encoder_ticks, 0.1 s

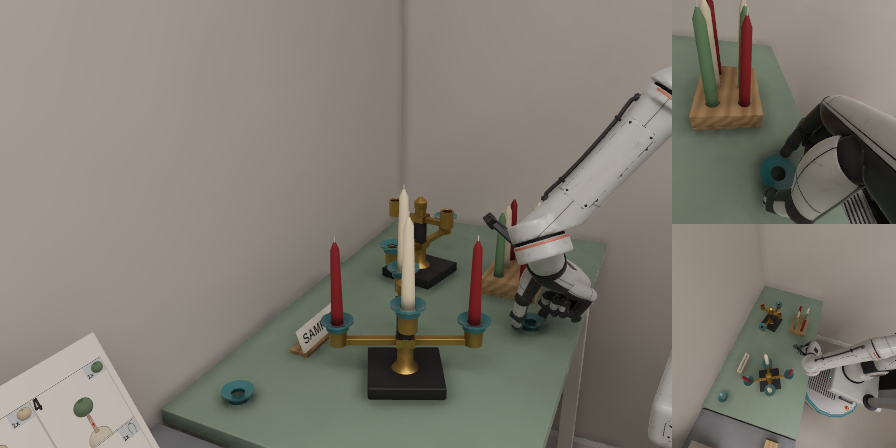R joints -27 7 136 -63 76 155, 431 -4 25, 34 -15 -93, -41 -91 -1, 30, tips 22 31 176, 22 102 178, 9 62 97, -14 57 87, -30 57 78. Torso joints 368. Base. Camera 112 1088 627, 55 -76 -34, -82 -58 -3
1743,2124,3597,1327,2917,3808,30,22,31,176,22,102,178,9,62,97,-14,57,87,-30,57,78,368,0,0,2048

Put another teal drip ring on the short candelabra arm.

1744,2097,3592,1323,2944,3771,15,22,39,175,22,93,177,9,62,93,-14,58,83,-30,58,75,368,0,0,2048
